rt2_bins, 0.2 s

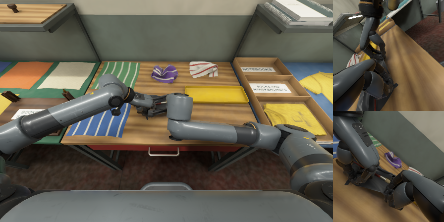R 460 -21 821, 5 1 -100, 100 1 5, 0, tips 17 43 121, 24 56 124, 6 56 123, -13 52 121. L 459 92 796, 1 0 -100, -24 97 0, 0, tips 17 -43 121, 24 -56 124, 6 -56 124, -13 -53 121. Base. Head 0 55. Camera 122 0 1304, 57 0 -82, 0 -100 0

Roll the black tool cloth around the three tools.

0 127 128 127 128 128 128 255 128 128 128 128 128 128 128 128 128 128 128 128 128 128 131 128 128 128 255 129 127 128 128 128 128 128 128 128 128 128 128 128 128 128 128 128
